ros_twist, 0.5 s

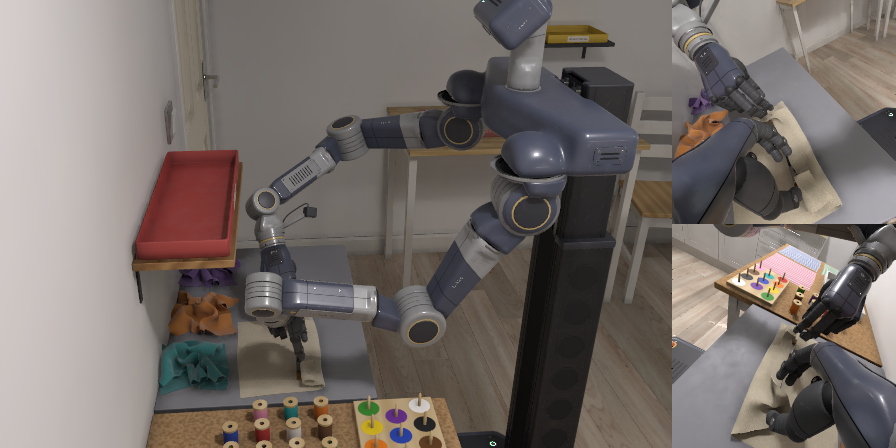R 478 -56 77, -26 0 -97, 0 100 0, 40, tips 15 20 124, 24 74 125, 6 75 125, -10 40 66, -21 39 60. L 475 107 78, -25 0 -97, -1 100 0, 40, tips 15 -19 124, 24 -74 125, 6 -74 125, -10 -40 66, -22 -39 59. Base. Camera 508 1289 942, -8 -89 -44, -100 9 0

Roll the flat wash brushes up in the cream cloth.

right_twist: {linear: {x: -0.001, y: 0.000, z: 0.000}, angular: {x: 0.00, y: 0.00, z: 0.00}}
right_gripper: {position: 0.039}
right_thumb: {thumb_x: 0.000, thumb_y: 0.000, thumb_z: 0.000}
right_index: {index_x: 0.000, index_y: 0.000, index_z: 0.000}
right_middle: {middle_x: 0.000, middle_y: 0.000, middle_z: 0.000}
right_ring: {ring_x: 0.000, ring_y: 0.000, ring_z: 0.000}
right_little: {little_x: 0.000, little_y: 0.000, little_z: 0.000}
left_twist: {linear: {x: -0.026, y: -0.001, z: -0.024}, angular: {x: -0.01, y: -0.56, z: 0.00}}
left_gripper: {position: 0.031}
left_thumb: {thumb_x: 0.000, thumb_y: -0.005, thumb_z: 0.000}
left_index: {index_x: 0.000, index_y: 0.002, index_z: 0.000}
left_middle: {middle_x: 0.000, middle_y: 0.007, middle_z: 0.000}
left_ring: {ring_x: -0.002, ring_y: 0.000, ring_z: 0.000}
left_little: {little_x: 0.002, little_y: 0.000, little_z: 0.000}
cmd_vel: {linear: {x: 0.000, y: 0.000}, angular: {z: 0.000}}
